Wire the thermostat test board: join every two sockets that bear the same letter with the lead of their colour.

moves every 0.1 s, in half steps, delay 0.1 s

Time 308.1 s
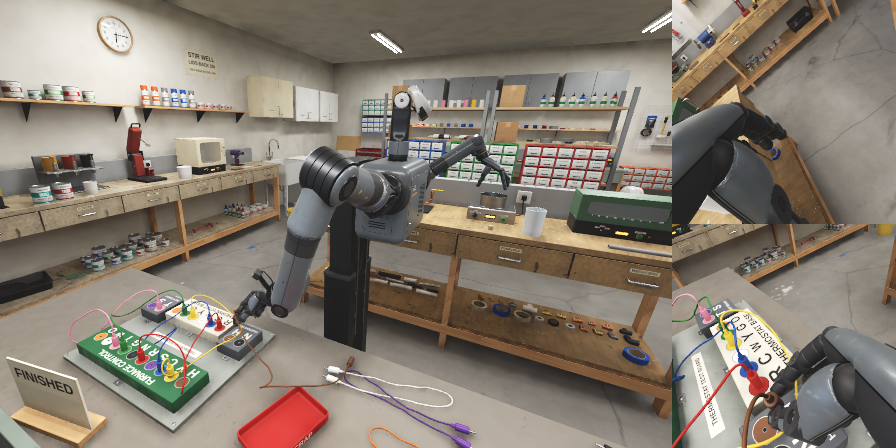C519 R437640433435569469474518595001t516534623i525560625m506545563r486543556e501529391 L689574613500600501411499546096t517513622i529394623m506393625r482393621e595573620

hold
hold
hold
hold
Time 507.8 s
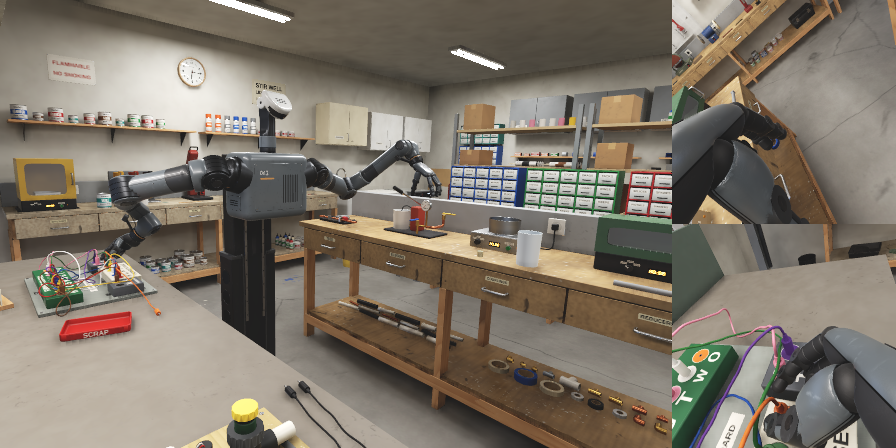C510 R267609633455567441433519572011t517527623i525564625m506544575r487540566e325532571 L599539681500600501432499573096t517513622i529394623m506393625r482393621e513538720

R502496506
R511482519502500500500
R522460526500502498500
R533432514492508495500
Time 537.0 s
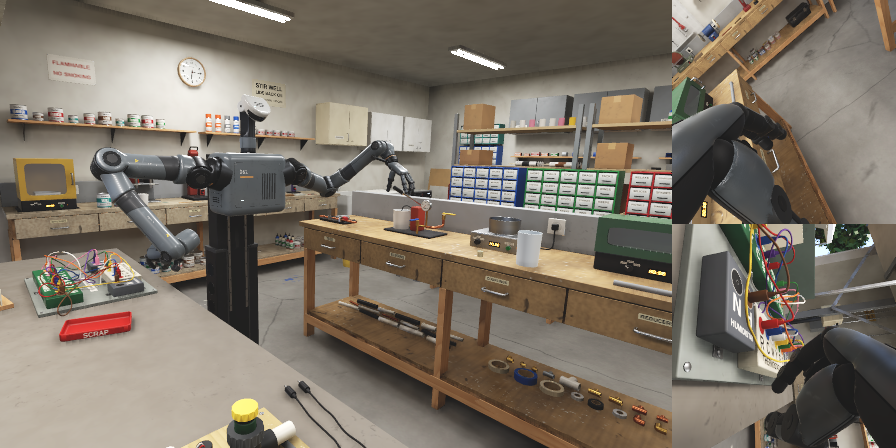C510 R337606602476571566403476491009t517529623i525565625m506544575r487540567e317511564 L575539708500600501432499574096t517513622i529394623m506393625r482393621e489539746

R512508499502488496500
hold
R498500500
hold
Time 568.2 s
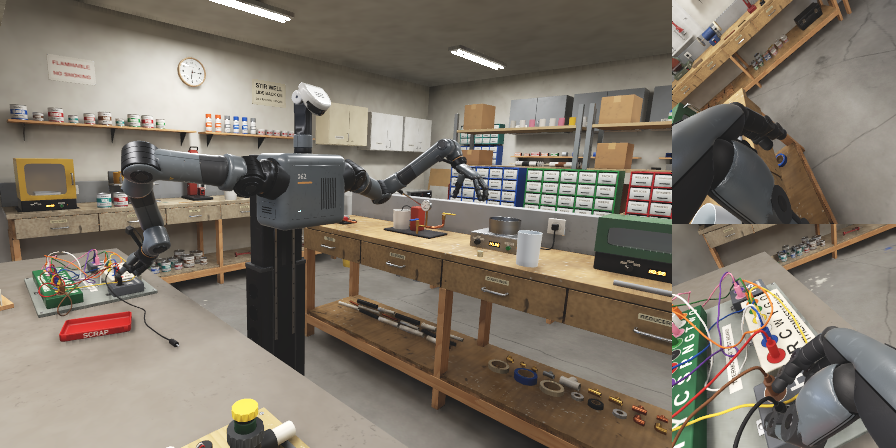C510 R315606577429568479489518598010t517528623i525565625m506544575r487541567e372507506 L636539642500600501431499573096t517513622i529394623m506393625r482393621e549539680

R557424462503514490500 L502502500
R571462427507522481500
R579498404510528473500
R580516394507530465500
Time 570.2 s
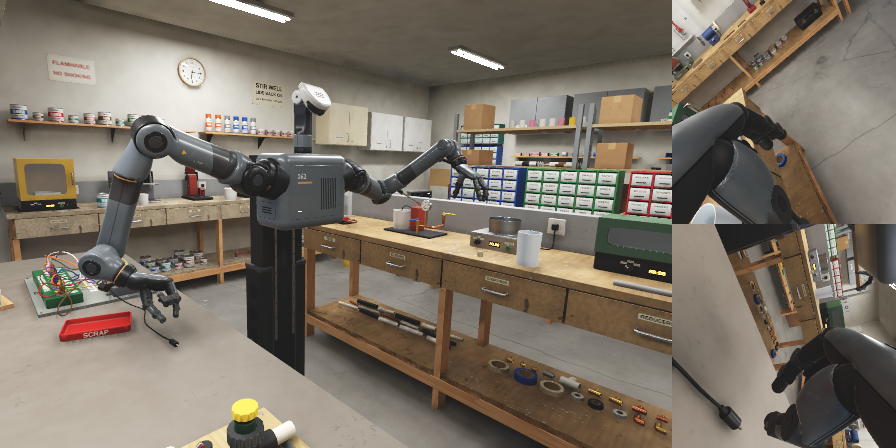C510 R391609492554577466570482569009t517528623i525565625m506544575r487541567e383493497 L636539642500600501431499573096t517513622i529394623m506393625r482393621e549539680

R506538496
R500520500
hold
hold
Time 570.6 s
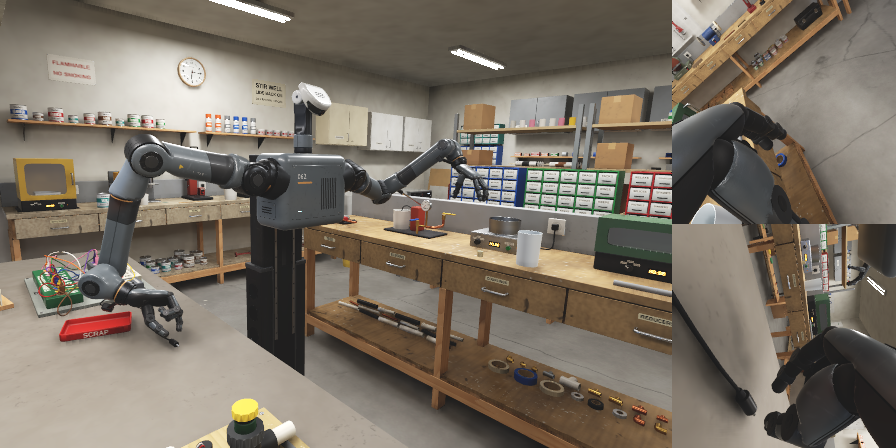C510 R393616490558571461571479567009t517528623i525565625m506544575r487541567e380503496 L636539642500600501431499573096t517513622i529394623m506393625r482393621e549539680

hold
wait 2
R502504500500502500500
R504508502500506502500
R504510504502508502500
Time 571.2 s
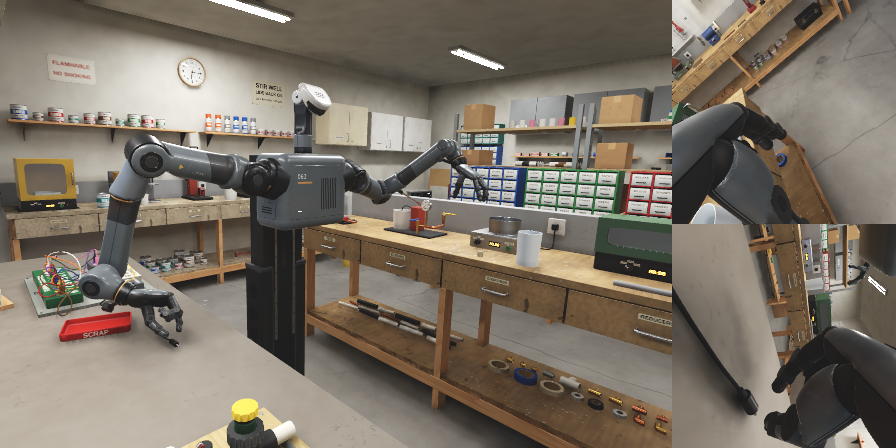C510 R393617490558571460571479567009t517528623i525565625m506544575r487541567e380503496 L636539642500600501431499573096t517513622i529394623m506393625r482393621e549539680

R502510502502508502500
R504510502500506500500
R504510502500506500500
R502510502
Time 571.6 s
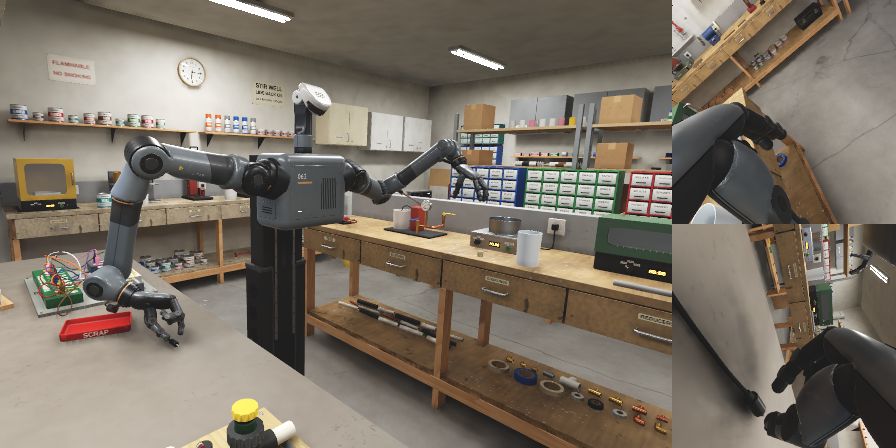C510 R394619490555572458575479563009t517528623i525565625m506544575r487541567e380504496 L636539642500600501431499573096t517513622i529394623m506393625r482393621e549539680

R500512500
R500512500
R500512500
R500512500
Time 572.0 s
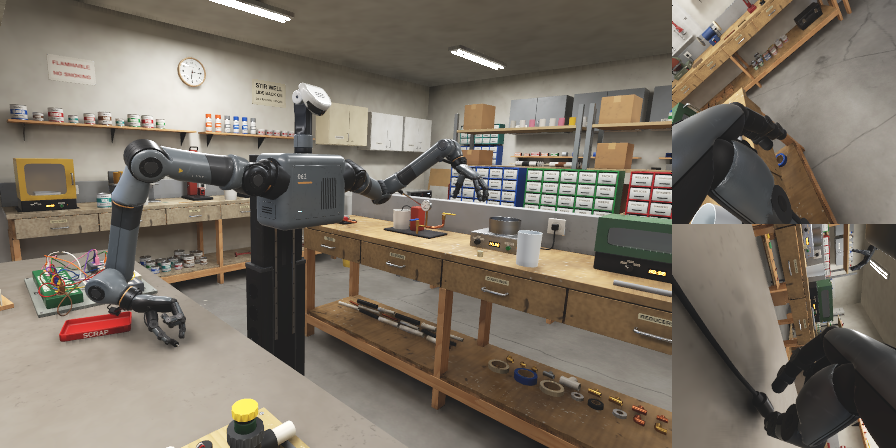C510 R395621490554572457576479561009t517528623i525565625m506544575r487541567e380506495 L636539642500600501431499573096t517513622i529394623m506393625r482393621e549539680

R500512500
R500510500
R500510500
R500498500
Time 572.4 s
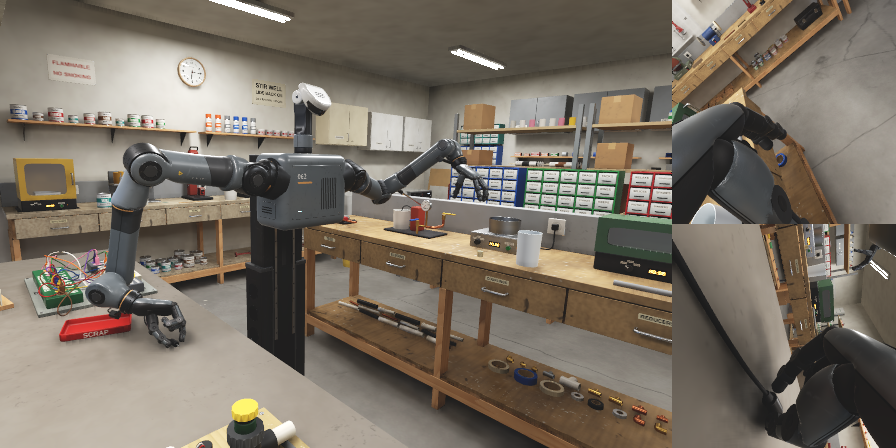C510 R395624490554572457576479561009t516529623i525565625m506544575r487541567e380509495 L636539642500600501431499573096t517513622i529394623m506393625r482393621e549539680

hold
hold
hold
R500500500
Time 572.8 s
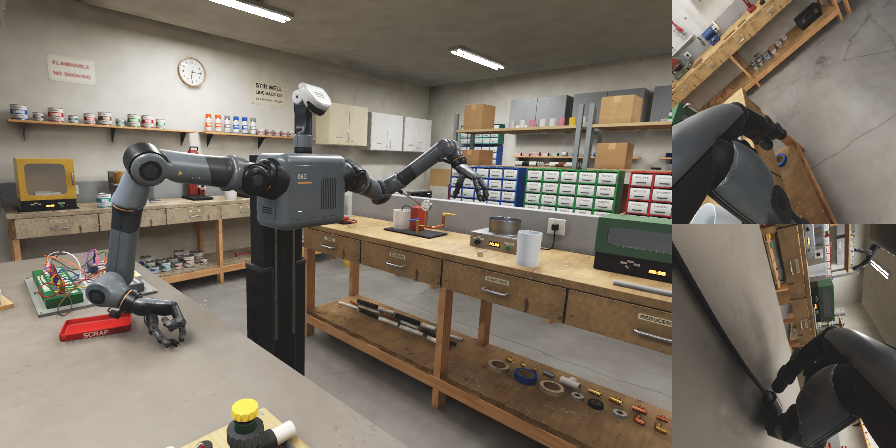C510 R395623490554572457576479561009t517529623i525565625m506544575r487541567e380508495 L636539642500600501431499573096t517513622i529394623m506393625r482393621e549539680

hold
R500502500t500504500i499495500
R500510500
R500514500t500504500i499494500
R500514500t502504500i500494499
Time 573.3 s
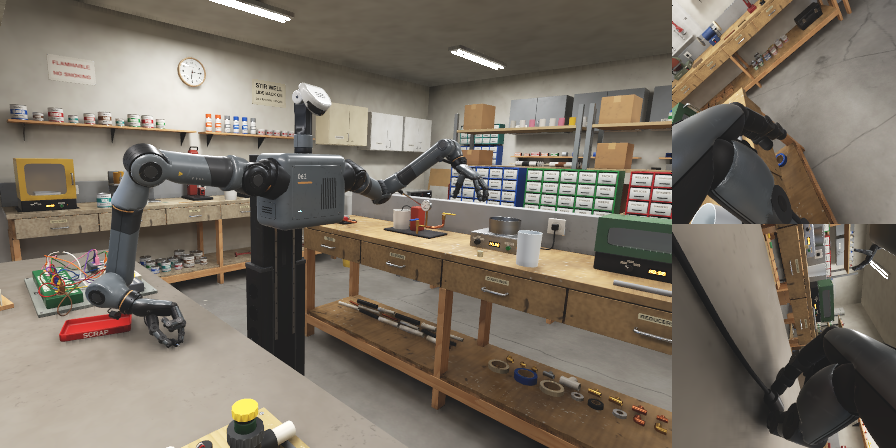C510 R395624490555572457576479561005t515531623i525561625m506544575r487541567e380509495 L636539642500600501431499573096t517513622i529394623m506393625r482393621e549539680

Rt501504500i499494499
Rt502501500i500497499
Rt502508498i499490497m500500498r500500498
Rt503514495i499484493m500500497r500500497
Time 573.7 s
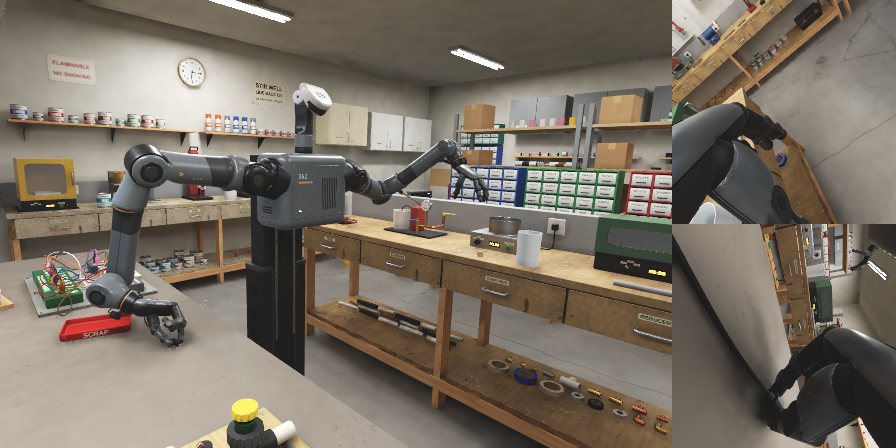C510 R395624490555572457576478561002t515533624i525560625m506544575r487541567e379510495 L636539642500600501431499573096t517513622i529394623m506393625r482393621e549539680

R498506498t503517494i498480492
R498482496m500500497r500500497
R486450503500498504500t503516495m500500497r500500497
R465420521503494508500t504512496i499486495m500500497r500500497
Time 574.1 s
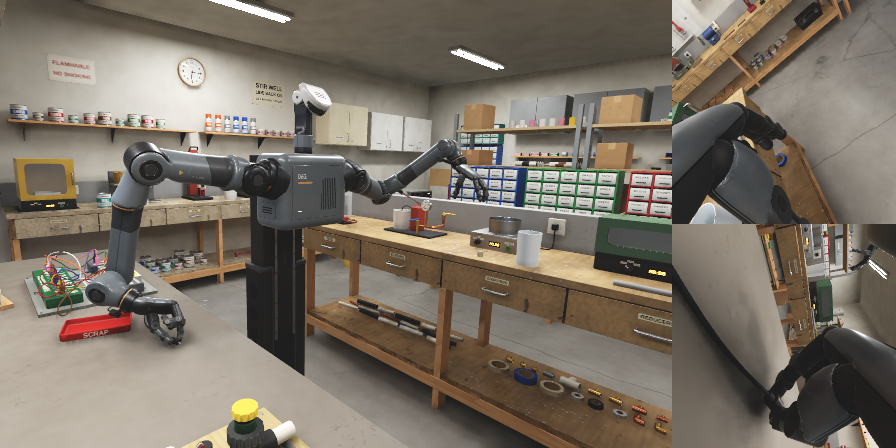C510 R394621490554572457576479561000t514535623i524558625m506544571r487541563e380508495 L636539642500600501431499573096t517513622i529394623m506393625r482393621e549539680

R445412540507488512500t504509497i499490496m500500497r500500497
R428422552511484513500t505512496i499488495m500500497r500500497
R414436555513480517500t505514496i499486494m500500497
R410442555516474523500t505516495i499484494m500500497r500501497
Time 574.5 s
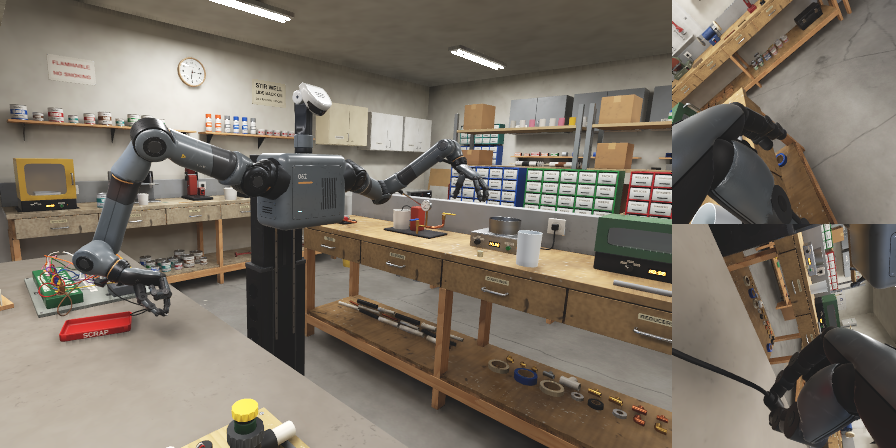C510 R381604499551580467572482567000t515534623i524558625m506544568r487541559e383493497 L636539642500600501431499573096t517513622i529394623m506393625r482393621e549539680

R410442555516468529500t505518494i499483493m500500497
R412440557516466533500
R416440558517464537500t505517494m500501498r500501499
R418442558515460541500
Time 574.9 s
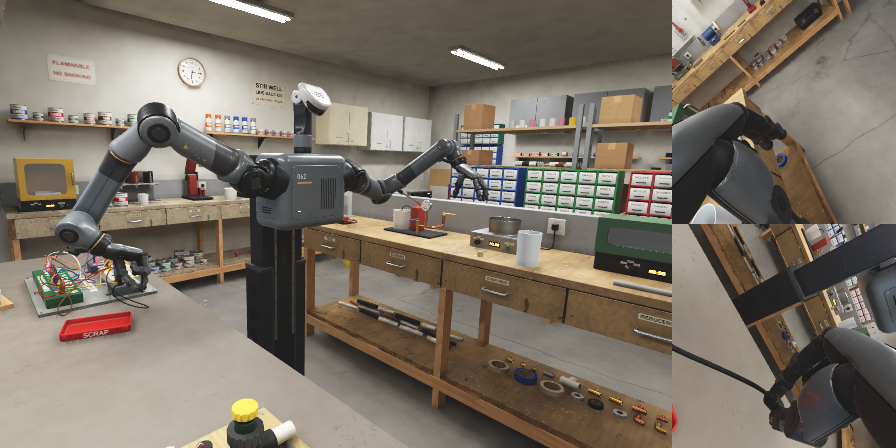C510 R361592512537592487558488580000t514535623i524557625m506544564r487542557e387484499 L636539642500600501431499573096t517513622i529394623m506393625r482393621e549539680

R420444556511458545500
R422448554507458546500
R430454551505460544500
R441460544503466540500
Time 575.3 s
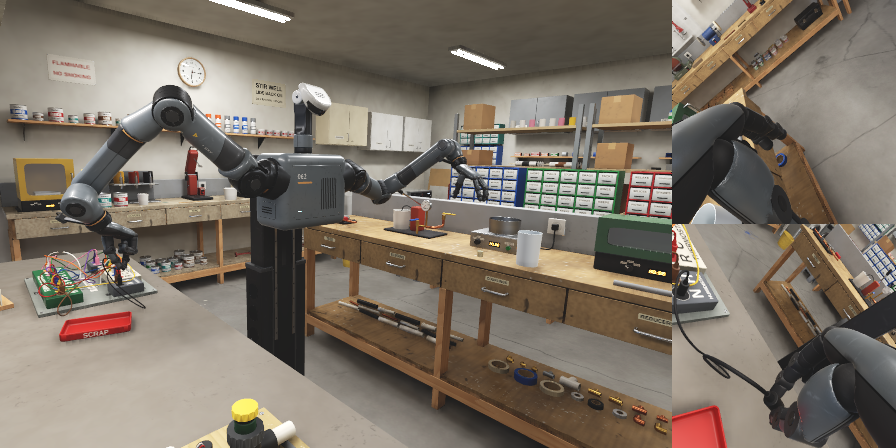C510 R343581525507600500534498594000t514535623i524558625m506545563r486542556e396473500 L636539642500600501431499573096t517513622i529394623m506393625r482393621e549539680

R455468537502472532500
R466478529502478524500
R477486518501486516500t506515495i499484493
R488494507501494508500t505510497i499489496r500501500
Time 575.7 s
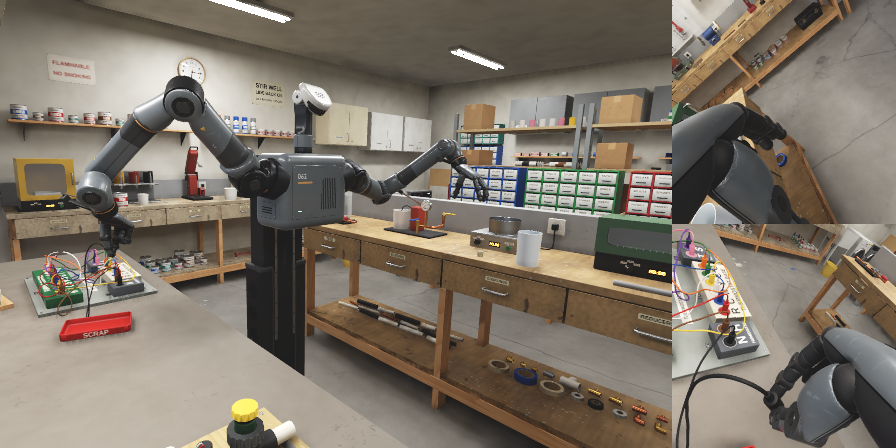C510 R333574532486599500515502599000t515535623i524558625m506545563r486542556e403467501 L636539642500600501431499573096t517513622i529394623m506393625r482393621e549539680

Rt505507498i499492497
hold
hold
R500500500
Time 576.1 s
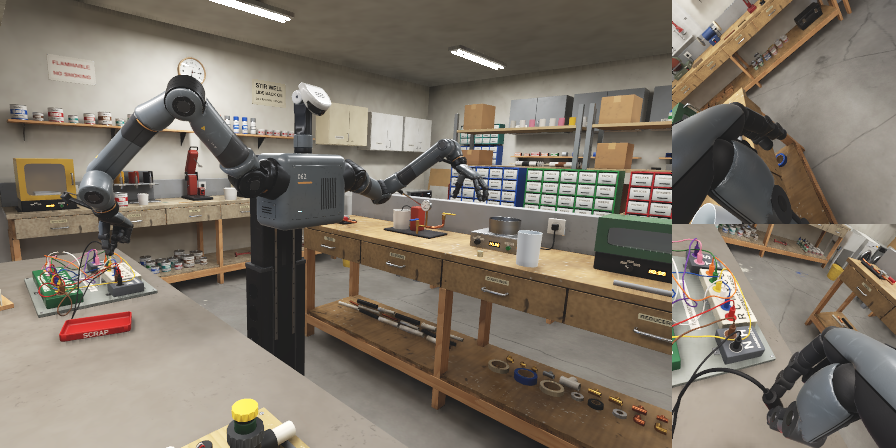C510 R332574532484599500514502599002t517533623i524558625m506545563r486543556e404467501 L636539642500600501431499573096t517513622i529394623m506393625r482393621e549539680

hold
hold
B495500500
B484500500
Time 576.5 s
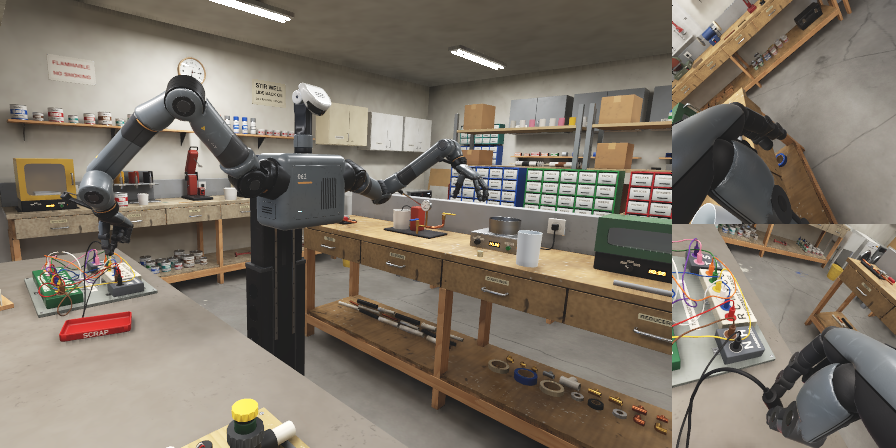C510 R332574532484599500514502599002t517533623i524558625m506545563r486543556e404467501 L636539642500600501431499573096t517513622i529394623m506393625r482393621e549539680

B471500500
Rt501508498 B460500500
B451500500
B443500500
